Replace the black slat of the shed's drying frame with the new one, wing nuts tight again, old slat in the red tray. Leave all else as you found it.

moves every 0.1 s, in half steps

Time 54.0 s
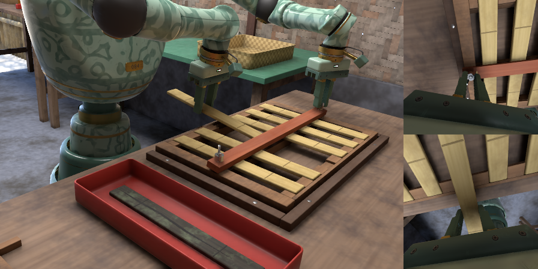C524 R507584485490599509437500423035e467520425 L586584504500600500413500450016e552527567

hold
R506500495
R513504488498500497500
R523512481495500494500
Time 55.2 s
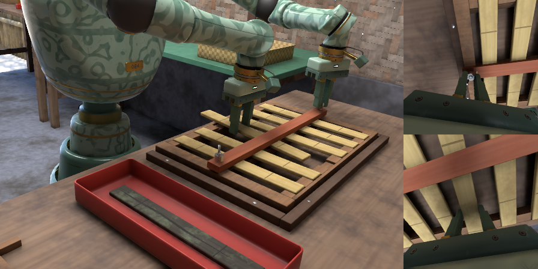C524 R531590469498600502432500427035e471518431 L586584504500600500413500450016e552527567

R535502480491506491500
R521500488
R510500493
hold
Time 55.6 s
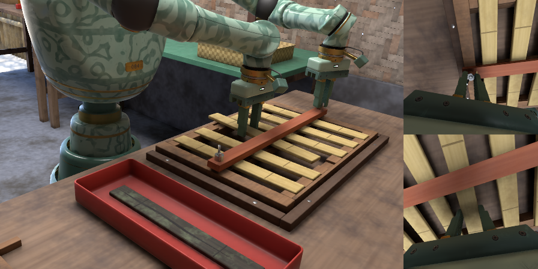C524 R535590467500600500430500428035e473518433 L586584504500600500413500450016e552527567

hold
hold
R502500499
R506500498
R510498497498502497500
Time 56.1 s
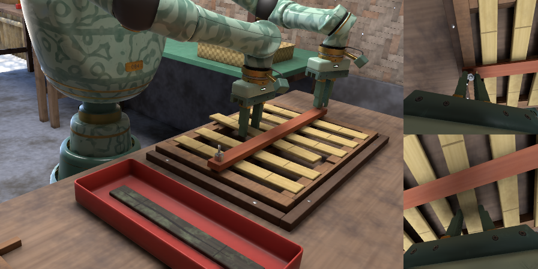C524 R536590467500600500430500428035e473518434 L586584504500600500413500450016e552527567

R511498495
R510498493
R509498499
R507498503
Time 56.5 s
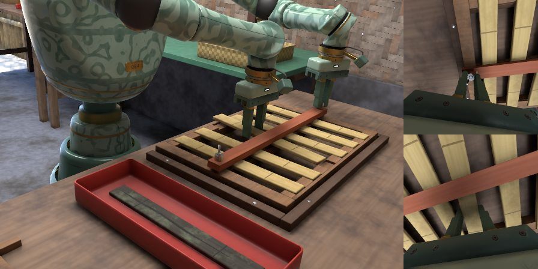C524 R538590466500600500430500429035e474518435 L586584504500600500413500450016e552527567

R504498499
R503498493499498498500
R502498489499496498500
R502498489500496500500
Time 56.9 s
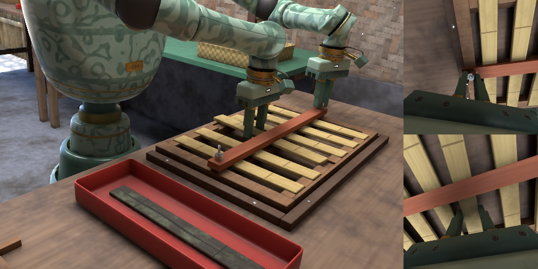C524 R538590465500600500431500428035e474518435 L586584504500600500413500450016e552527567

R503498488500496500500
R502498489500496500500
R502498489500496500500
R502498489501496502500
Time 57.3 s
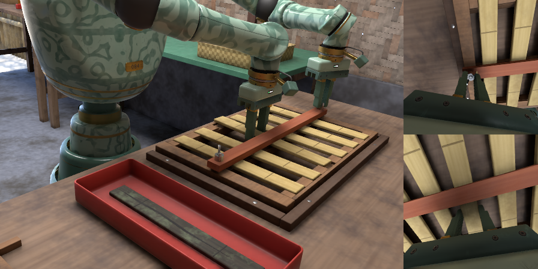C524 R539590462500600500433500426035e474517435 L586584504500600500413500450016e552527567

R503500490501496502500
R503500490
R502500489501496502500
R499500491
